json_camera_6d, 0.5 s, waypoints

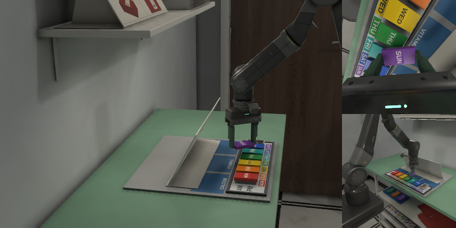R 240 96 1614, 2 96 29, -95 11 -31, 69. Base. Camera 645, -3 -96 -29
{"arm": {"position": [0.240, 0.096, 1.614], "rotation": [0.325, 0.270, -0.906, -0.945, 0.114, -0.305], "gripper": 0.069}, "base": [0.000, 0.000, 0.000]}

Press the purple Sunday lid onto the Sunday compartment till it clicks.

{"arm": {"position": [0.296, 0.076, 1.724], "rotation": [-0.163, 0.294, -0.942, -0.986, -0.022, 0.164], "gripper": 0.060}, "base": [0.000, 0.000, 0.000]}
